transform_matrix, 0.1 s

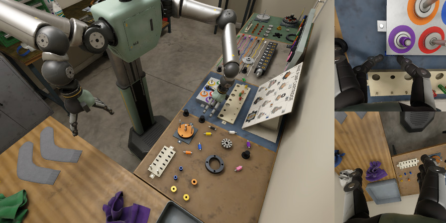R 324 -456 1267, 0 0 -100, 0 100 0, 126, tips 0 -75 145, 23 74 147, 0 74 147, -23 74 147. L 510 194 923, -18 2 -98, -13 99 4, 29, tips 0 24 145, 23 -102 130, 0 -23 147, -23 -102 129. Base. Camera 822 -515 1789, -46 42 -78, 73 68 -6
right matrix: -1.000 0.000 -0.002 0.324 0.000 1.000 0.002 -0.456 0.002 0.002 -1.000 1.267; gripper: 0.126; thumb: 0.000 -0.075 0.145; index: 0.023 0.074 0.147; middle: 0.000 0.074 0.147; ring: -0.023 0.074 0.147
left matrix: -0.975 -0.129 -0.181 0.510 -0.134 0.991 0.018 0.194 0.177 0.042 -0.983 0.923; gripper: 0.029; thumb: 0.000 0.024 0.145; index: 0.023 -0.102 0.130; middle: 0.000 -0.023 0.147; ring: -0.023 -0.102 0.129
base: 0.000 0.000 0.000

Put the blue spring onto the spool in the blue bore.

right matrix: -1.000 0.000 -0.001 0.325 0.000 1.000 0.001 -0.456 0.001 0.001 -1.000 1.267
left matrix: -0.973 -0.141 -0.182 0.509 -0.146 0.989 0.017 0.194 0.178 0.043 -0.983 0.909; gripper: 0.030; index: 0.023 -0.103 0.130
